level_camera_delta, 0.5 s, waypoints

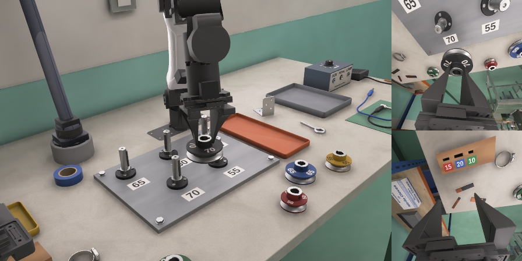R -286 333 316, 0 100 0, 74 0 68, 75. L 4 318 616, 6 97 -24, 98 -1 20, 29. Camera 454, -2 44 90, 100 4 0

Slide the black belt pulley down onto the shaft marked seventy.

R500500500 L471498525501538500490
